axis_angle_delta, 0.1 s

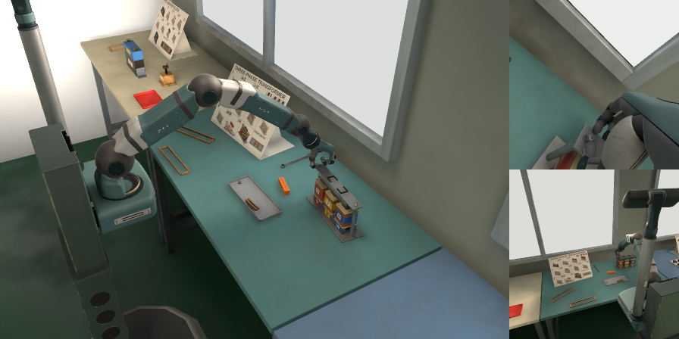R 760 -111 995, -2 -3 -100, 99 -13 -2, 8, tips 18 30 106, 18 64 108, 7 43 74. Base. Camera -128 -1201 1994, 39 71 -59, 87 -49 -1

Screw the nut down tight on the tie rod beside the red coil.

position: 0.2 0.3 0.0; rotation: -0.53 0.14 0.84 7.2; gripper: 0.8; thumb: 0.0 0.2 0.0; index: 0.0 -0.2 0.0; middle: 0.0 0.0 0.0
base: 0.0 0.0 0.0
